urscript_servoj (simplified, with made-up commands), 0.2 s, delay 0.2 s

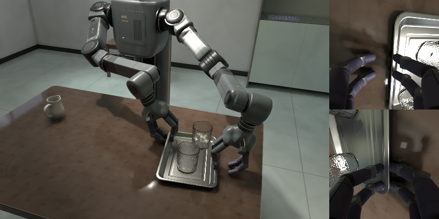R joints 64 -20 -75 56 73 -70 145, 555 416 22, -12 48 -87, 20 -85 -49, 3, tips 22 -8 173, 22 14 174, -22 13 175, -22 -9 173. L joints 50 51 -19 48 63 -100 85, 643 669 28, 6 -27 -96, 23 -93 27, 37, tips 22 28 176, 22 -28 176, -22 -28 176, -22 29 176. Torso joints 526. Camera 1467 782 712, -80 -35 -49, -41 91 2
right: servoj([1.1223, -0.3519, -1.3113, 0.9705, 1.2755, -1.2182, 2.5394])
right: rq_move(250)
right: set_thumb([0.022, -0.008, 0.173])
right: set_index([0.022, 0.014, 0.174])
right: set_middle([-0.022, 0.013, 0.175])
right: set_ring([-0.022, -0.009, 0.173])
left: servoj([0.8687, 0.8918, -0.3345, 0.8436, 1.1019, -1.7520, 1.4795])
left: rq_move(193)
left: set_thumb([0.022, 0.028, 0.176])
left: set_index([0.022, -0.028, 0.176])
left: set_middle([-0.022, -0.028, 0.176])
left: set_ring([-0.022, 0.029, 0.176])
set_torso([0.526])

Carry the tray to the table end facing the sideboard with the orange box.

right: servoj([1.1282, -0.3195, -1.3207, 1.0381, 1.2731, -1.2372, 2.5797])
right: rq_move(189)
right: set_thumb([0.022, -0.028, 0.175])
right: set_index([0.022, 0.033, 0.175])
right: set_middle([-0.022, 0.032, 0.176])
right: set_ring([-0.022, -0.029, 0.175])
left: servoj([0.8676, 0.8910, -0.3352, 0.8418, 1.1007, -1.7477, 1.4783])
left: rq_move(194)
left: set_ring([-0.022, 0.026, 0.176])
